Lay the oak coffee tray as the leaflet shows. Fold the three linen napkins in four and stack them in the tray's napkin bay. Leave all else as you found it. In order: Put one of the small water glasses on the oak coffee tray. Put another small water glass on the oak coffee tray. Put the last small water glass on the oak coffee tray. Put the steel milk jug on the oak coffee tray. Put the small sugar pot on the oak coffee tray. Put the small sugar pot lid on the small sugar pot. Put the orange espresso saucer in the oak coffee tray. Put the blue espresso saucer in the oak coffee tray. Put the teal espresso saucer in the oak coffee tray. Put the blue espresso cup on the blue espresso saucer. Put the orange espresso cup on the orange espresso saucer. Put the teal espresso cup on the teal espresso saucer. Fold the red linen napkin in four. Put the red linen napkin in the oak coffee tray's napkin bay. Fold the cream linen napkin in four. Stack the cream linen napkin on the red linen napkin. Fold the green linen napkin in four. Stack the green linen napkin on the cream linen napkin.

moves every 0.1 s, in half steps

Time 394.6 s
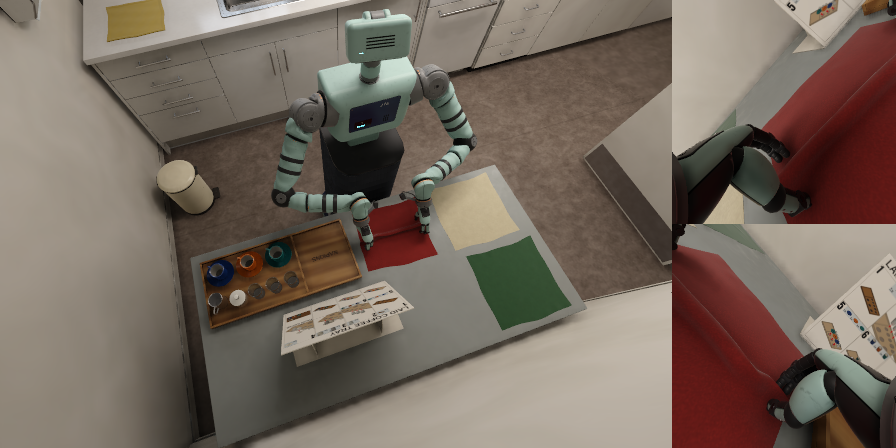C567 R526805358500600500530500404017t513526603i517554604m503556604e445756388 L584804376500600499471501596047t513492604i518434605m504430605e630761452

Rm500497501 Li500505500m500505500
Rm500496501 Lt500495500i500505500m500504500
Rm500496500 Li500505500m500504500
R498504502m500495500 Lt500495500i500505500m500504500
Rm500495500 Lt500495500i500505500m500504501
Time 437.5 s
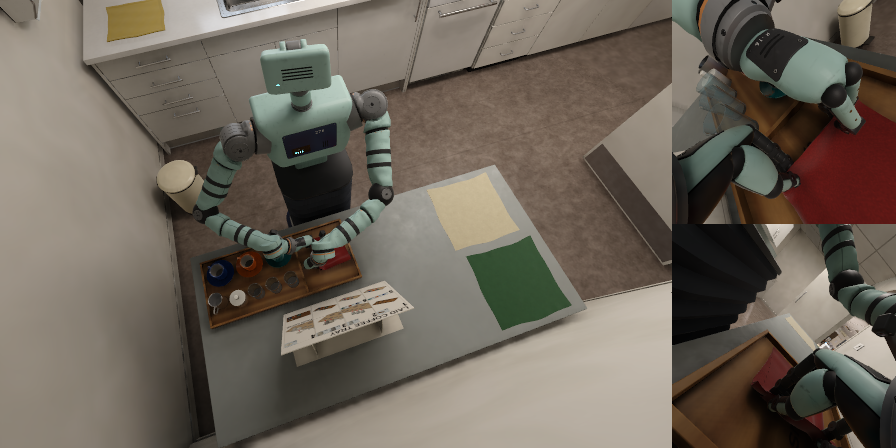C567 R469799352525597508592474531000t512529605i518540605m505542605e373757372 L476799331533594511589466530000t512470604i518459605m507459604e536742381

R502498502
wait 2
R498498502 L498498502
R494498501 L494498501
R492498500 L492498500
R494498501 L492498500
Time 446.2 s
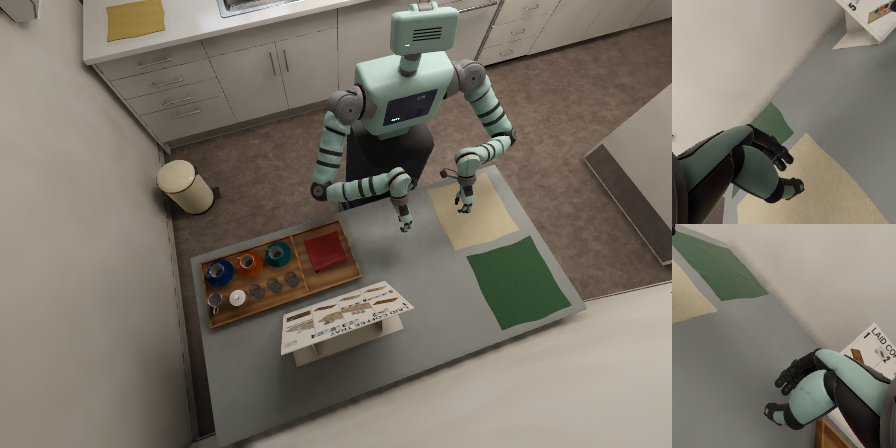C567 R563776367500600500529500404021t513523604i518556605m504556606e482755394 L621776385500600500470500595021t513477605i518444605m504444605e666754451

B495567499
B495564499
B495560500
B496556500
B496552499
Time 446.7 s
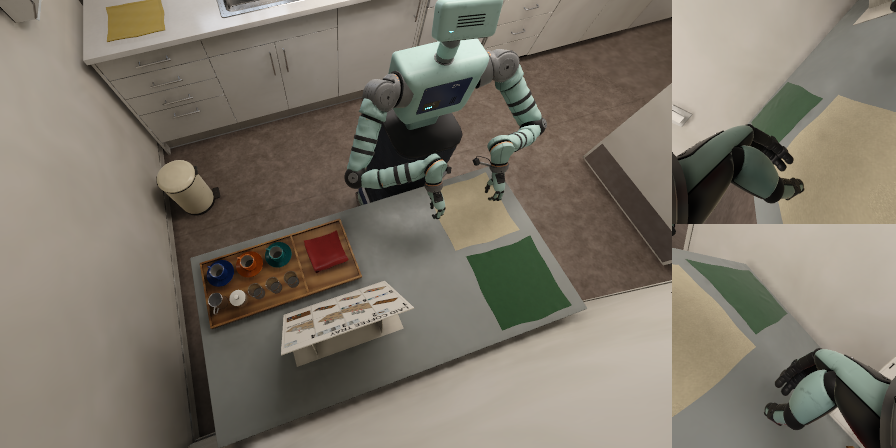C567 R595775380500600500529500404021t513523604i518556605m504556606e514755407 L653776398499600499470500595021t513477605i518444605m504444605e698754464

B496547499
B497541500
R496498501 B497535500
B497529500
B498522500
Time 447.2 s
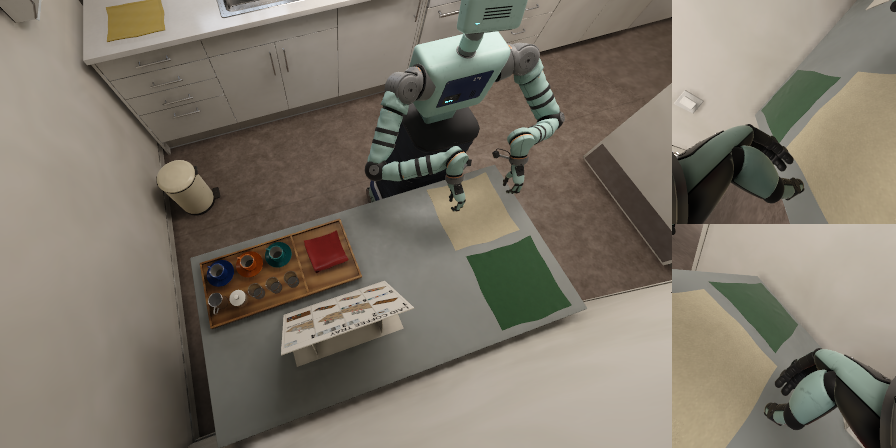C567 R613776387500600500529500404021t513523604i518556605m504556606e534755415 L671776405499600499470500595021t513477605i518444605m504444605e718754472

B499515500
B500509500
hold
hold
hold
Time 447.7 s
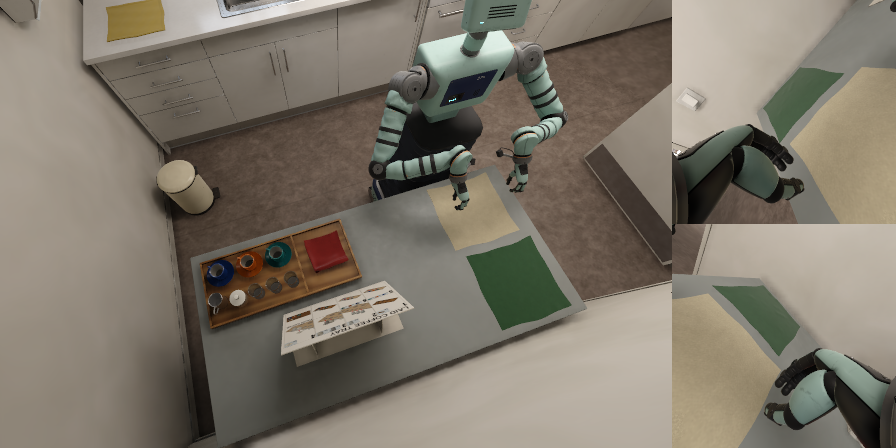C567 R616776388500600500529500404021t513523604i518556605m504556606e538755417 L674776406500600500470500595021t513477605i518444605m504444605e723754474

hold
hold
hold
hold
hold
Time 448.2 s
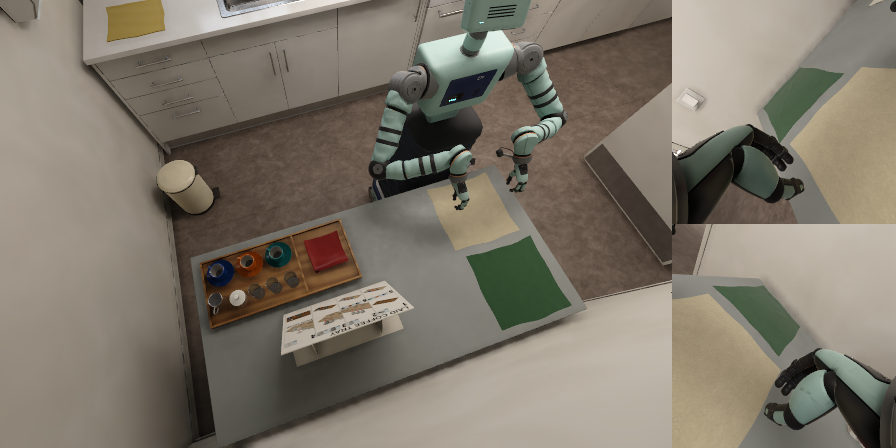C567 R616776388500600500529500404021t513523604i518556605m504556606e538755417 L674776406500600500470500595021t513477605i518444605m504444605e723754474

hold
R498506502t500494501i500506501m500506500 L498504502t500504500i500496500m500496500
R498514502t500489501i500511501m500512500 L498514502t500510500i500490500m500490500
R496524499t500489500i500511500 L496526499t500511499i500488500m500489500
R496532497498500500500 L494534499
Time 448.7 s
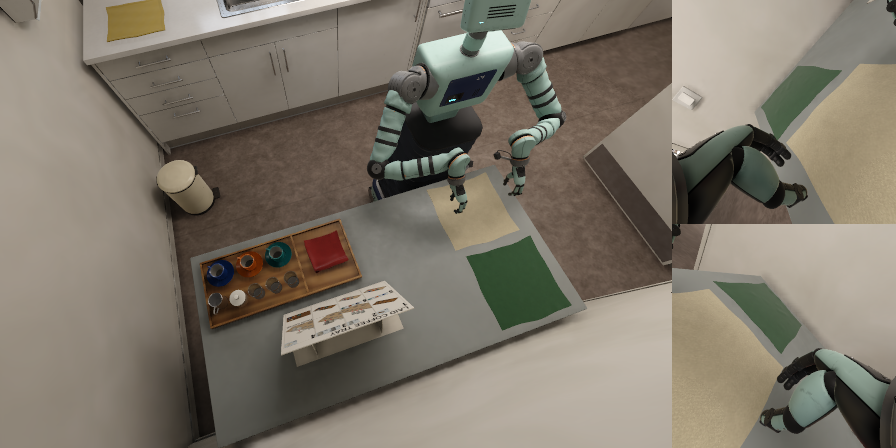C567 R615780388500600500529500404041t513513605i518566606m504566606e537756418 L673781406500600500470500595039t513486605i518435606m504435605e722755475

R496540497 L494538499498502500500i500496500
R494544497 L494542497t500502500
R494544497 L494544497
R496544499498500498500 L494544499
R496544499 L496544499
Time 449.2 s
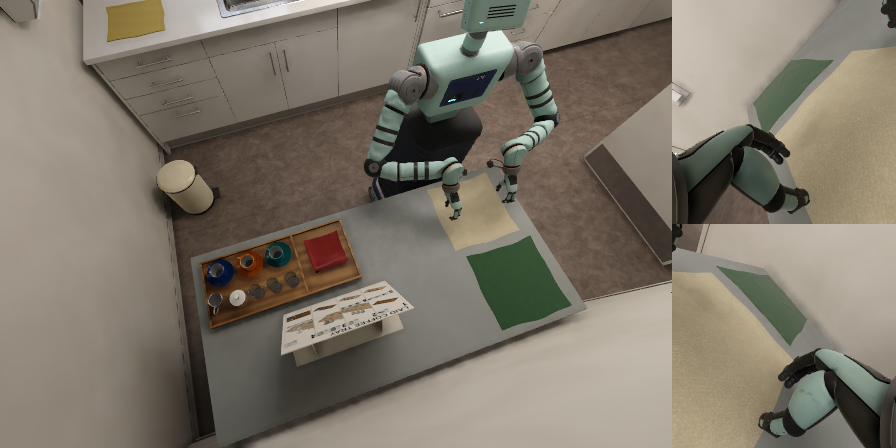C567 R614793386501600499529499404044t513511604i518568605m504568606e534759422 L672793405500600499471501596044t512489604i518432605m504433605e720759478

R498542500 L496544501
R500538502 L498538502e497504504
R500532502 L500530502
R500522502 L500520502
R500514502 L500514502
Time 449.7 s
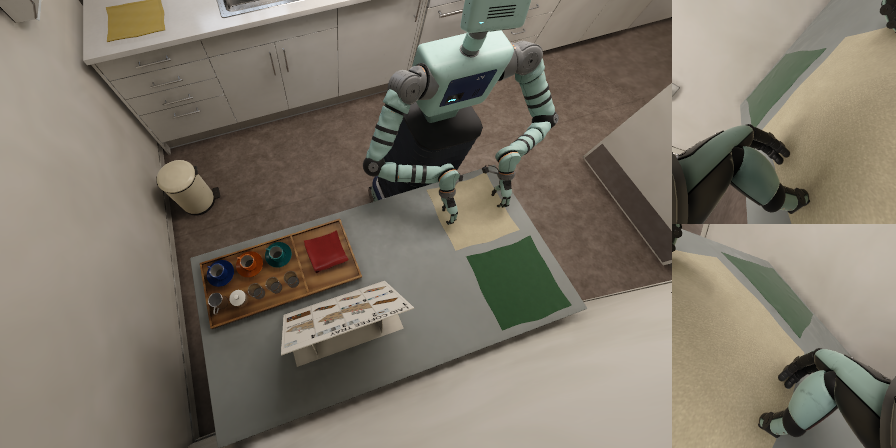C567 R614803386501600499529499404044t513511604i518568605m504568606e533761425 L672803404500600499471501596044t512489604i518432605m504433605e719761479

L500506502
hold
hold
R500498502 L500498502
R500502502 L500502502
R500506502 L500506502
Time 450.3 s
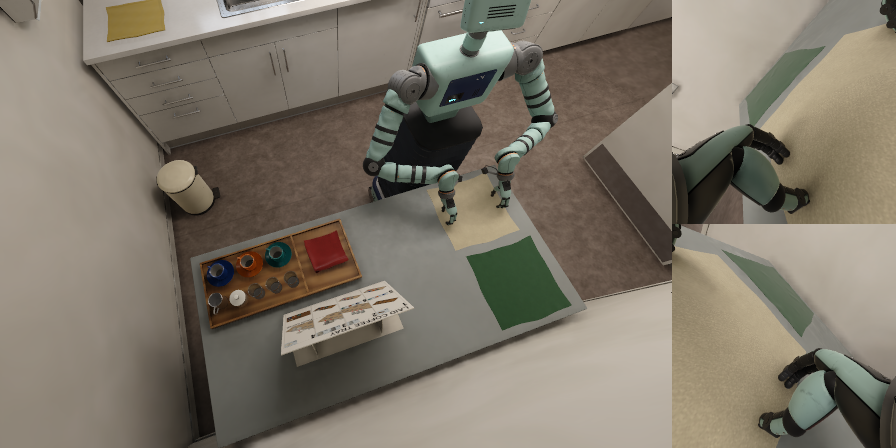C567 R614804386501600499529499404044t513511604i518568605m504568606e533761425 L672804404500600499471501596044t512489604i518432605m504433605e719761480

R500506502 L500504502
L500504502
R500504502
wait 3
Rt501499501
hold
hold
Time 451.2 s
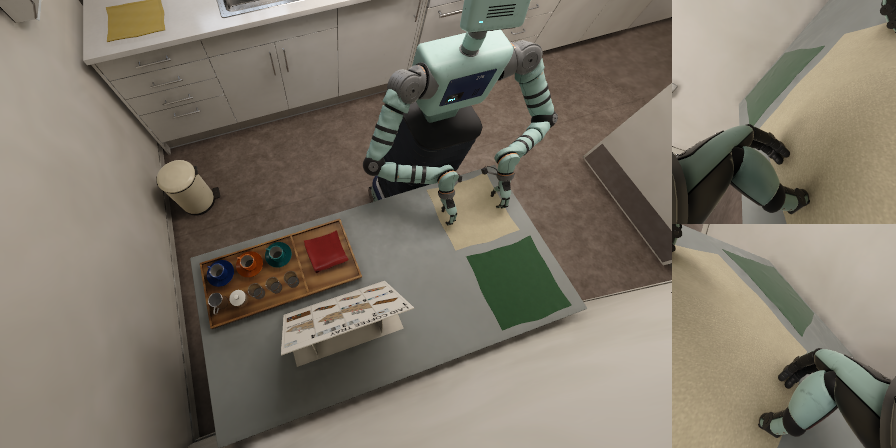C567 R614804386501600499529499404044t512511605i518568605m503568605e534762425 L672804404500600499471501596044t512489604i518433605m504433605e719761479

Rt500505500i500495500m500495500 Lt500495501i500505500m500505501
R498502502 Lt500495500m500505500
Ri500495500m500495500 L500502502i500505500
R500502500t500505500i500495500m500495500 Lt500495500i500506500m500505500
Ri500495500m500495500 Lt500495500i500506500m500505500
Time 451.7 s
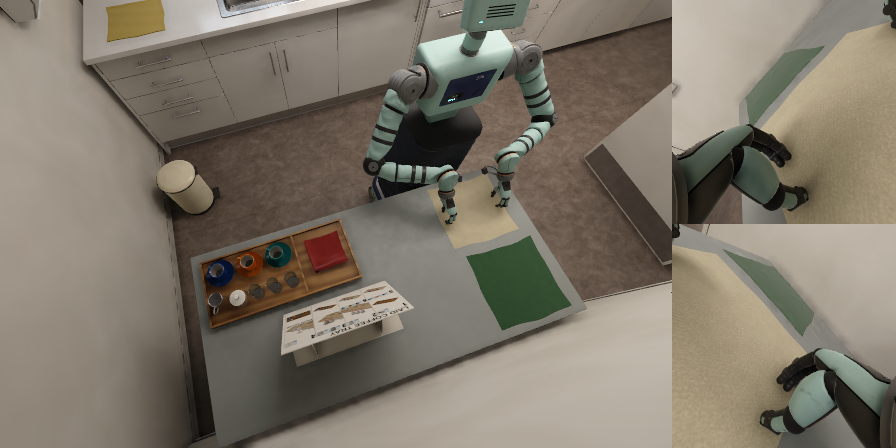C567 R614804386501600499529499404035t512514605i518561605m503561605e534762425 L672804404500600499471501596035t512486605i518439606m504438605e719761479

R500504500t500505500m500495500 Li500506500
Ri500495500m500495500 Lt500495500i500506500m500505500
Rt501506500i500495500m500495500 Lt500495500i500506500m500505500
R498502500m500495500 Lt500495500i500506500
Rt501506500i500495500m500495500 Lt500494500i500506500m500505500
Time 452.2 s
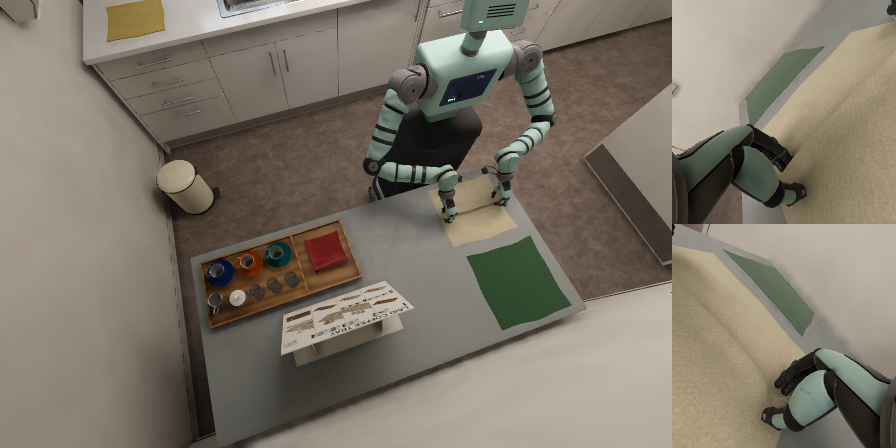C567 R614804386501600499529499404024t512518605i518555605m504554605e534762425 L672804405500600499471501596023t512482605i518447606m504445605e719761479

Rt500506500i500495500m500495500 Lt500494500i500507500m500505500
R500504500t500506500i500495500m500495500 Lt500494500i500507500m500505500
Rt500506500i500495500m500495500 Lt500493499i500507499m500505500
Rt500507500i500495500m500494500 Lt500494500i500507499m500505500
R498504500t500507500i500495500m500494500 Lt500494500i500506499m500505500
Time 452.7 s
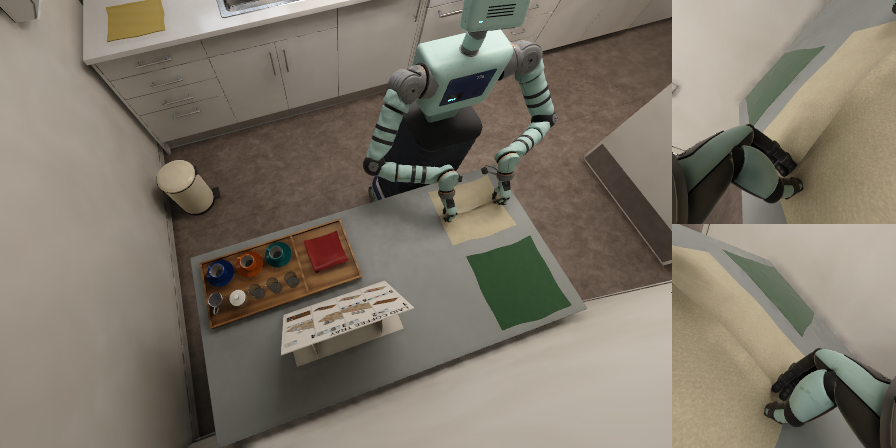C567 R614804386501600499529499404011t512524605i518547605m504547606e534762425 L672804405500600499471501596009t512476605i518456606m504453605e719761480

Rt500507500i500495500m500494500 Lt500494500i500505499m500505500
R498502500t500508500i500495500m500494500 Lt500493500i500505499m500505500
Rt500508499i500494499m500494499 L500504500t500492500m500505500
R498504500t500508499i500494498m500494499 Lt500497499m500505500
Rt501509497i499495498m500497498 L500504500t501489497i499505498m500502499
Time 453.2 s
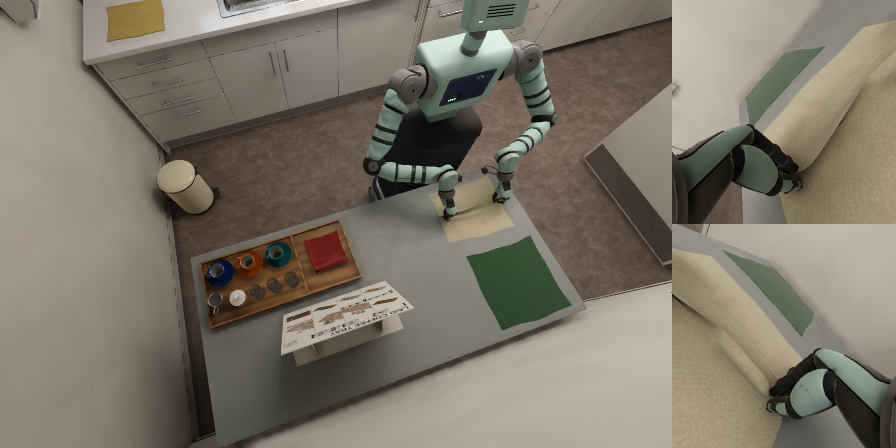C567 R614804386501600499529499404000t513529606i518542605m503541606e534762425 L671804405500600499471501596002t512474606i518460605m504459606e719761479

Rt502520493i498489495m501494496 Lt502478493i498512495m500506497
Rt503529487i498483492m501491494 L500502502t503469487i497517491m501508495
Rt504531485i498481490m501489494 Lt504467485i497519490m501509495
hold
L500506502500500498500
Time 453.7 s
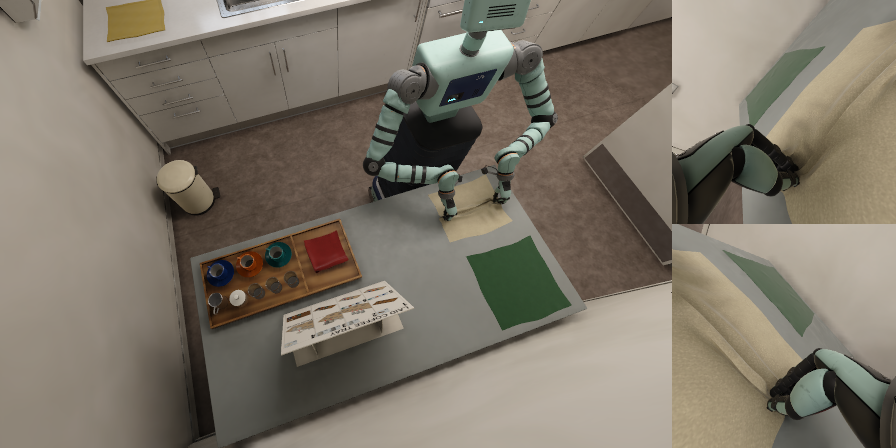C567 R614804386501600499529499404000t513530605i518541605m503541606e534762425 L672804404500600499471501596000t512469605i518460605m502460605e719761479

Ri498482491 L500504502
hold
hold
hold
R498496502 L499496504
R497490504500500502500 L499490506502500500500
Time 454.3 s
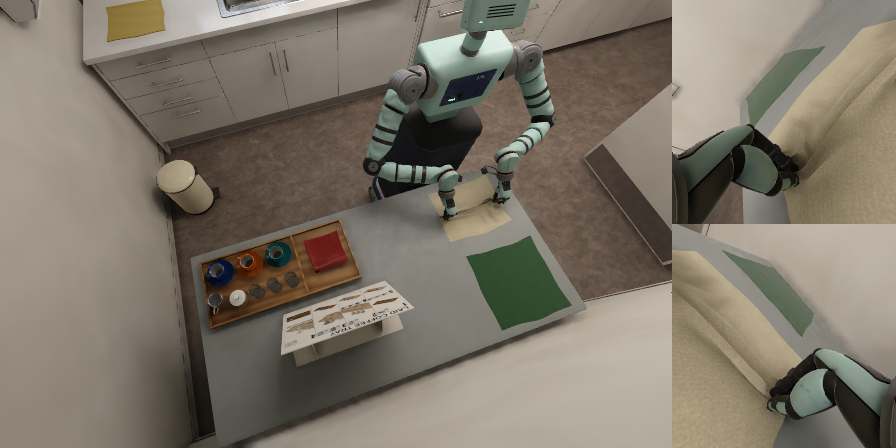C567 R614804386501600499529499404000t513530605i518541605m503540606e534762425 L671804405501600499471501596000t511469605i518460605m502461605e718761479

R497480506502500502500 L501480506
R497470507 L499470508502500500500
R497464507502498502500 L496464509504500501500
R497464507504498503500 L498462510504500501500
R497468506t504531485 L499466508504500503500
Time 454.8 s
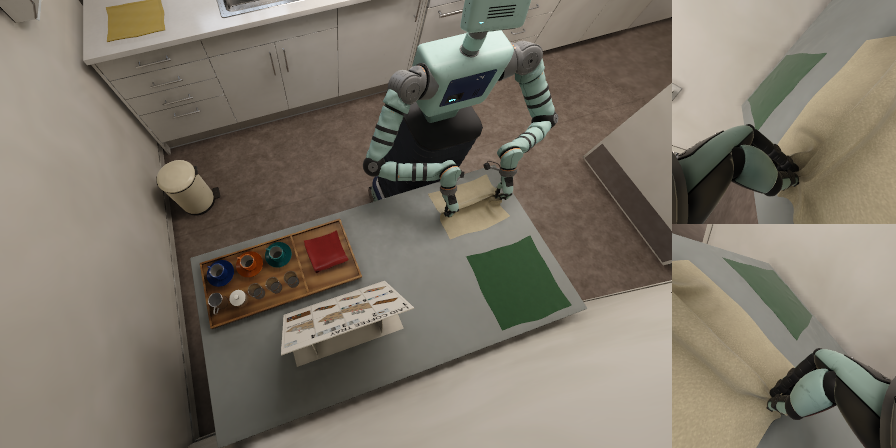C567 R613797388499600501530501405000t513530605i518541605m503540606e533761424 L671796406500600501471499596000t511469604i518460605m502461605e719761479

R499472506504500501500 L499472506
R499478504 L499480506502500500500
R499484504 L499484506
R499490504500500502500
hold
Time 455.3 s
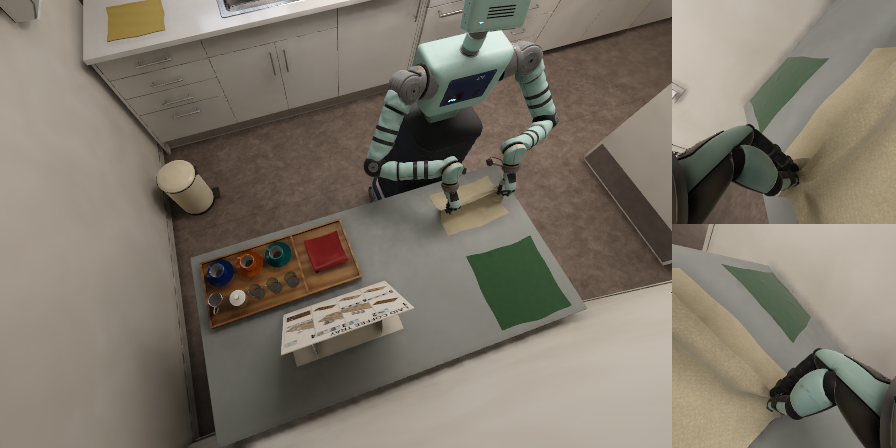C567 R613792389499600503530503405000t513530605i518541605m503540606e534760423 L671792407499600503471497596000t511468604i518460605m502461605e719760478

hold
hold
R497492504 L497490504502498500500
R497484507502500500500 L497482507
R496476511504498501500e498490491 L498476512502500500500e503492493
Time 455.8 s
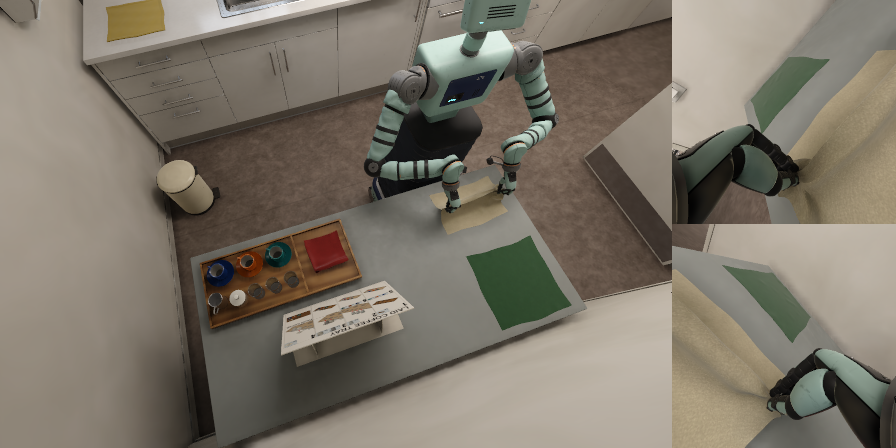C567 R613790390498600504530504405000t513530605i518541605m503540606e534760423 L670789408498600504470496595000t511468604i518460605m502461605e719760478

R495468513 L497470516504500501500
R495462515504500501500 L495464515504500501500
R495460515 L495460517504500501500
R495460517504500503500 L495458517504500501500
R493458517506500503500 L495458517506498501500
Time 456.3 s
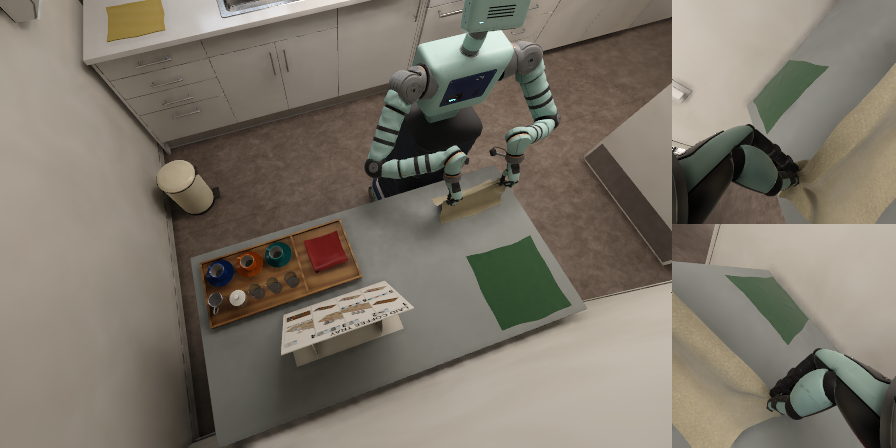C567 R612780394497600507531508405000t513530605i518541605m503540605e535758420 L669779412497600507469492595000t511468604i518460605m502461605e719759475

R493458517506498501500 L494460519506498501500
R495458517504498501500 L495458517504500501500
R495460517504500503500 L495458517504500501500
R493460515506500503500 L494460519506500501500e520458469
R495464515 L497466516506498501500e529444467
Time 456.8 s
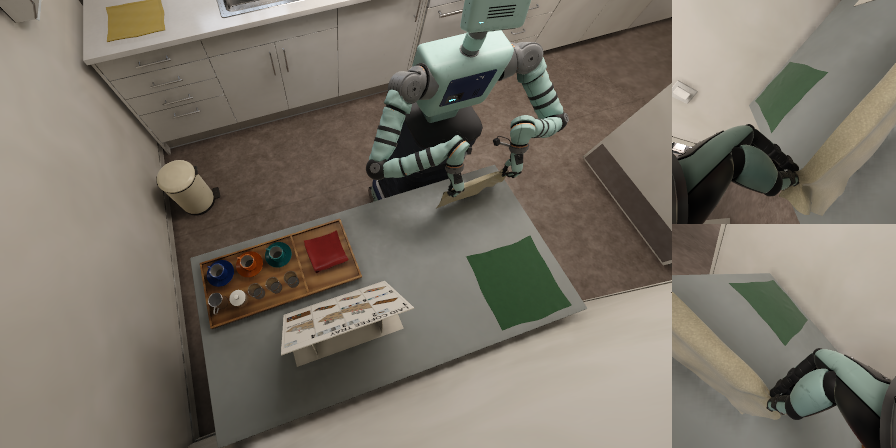C567 R610769398496599511531512406000t513530605i518541605m503540605e535752415 L667769417496599512469488594000t511468604i518460605m502461605e721753469

R495470513504500501500 L497472514e523450474
R496478509 L496476511504500501500e516460481
R497484507 L497482507e513468486
R497490506 L499490506
R499494504502500500500
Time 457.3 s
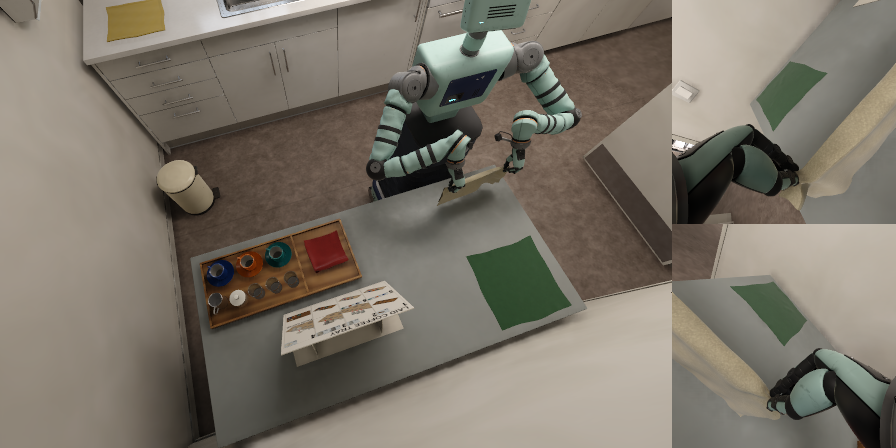C567 R609765400496599513531514406000t513530605i518541605m503540605e535747412 L667765419496599514468486594000t511468604i518460605m502461605e726743465

hold
hold
hold
L500496502
hold
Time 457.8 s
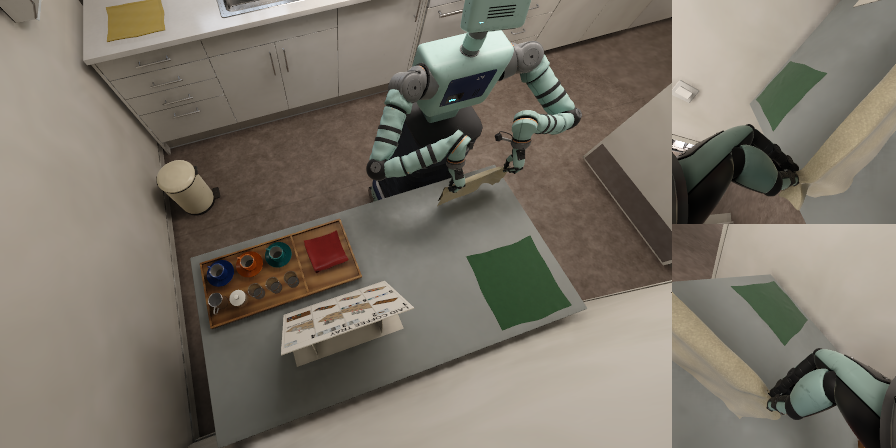C567 R609765400496599514531514406000t513530605i518541605m503540605e535747411 L667765419495599514468486594000t511468604i518460605m502461605e726742465

hold
hold
hold
hold
hold
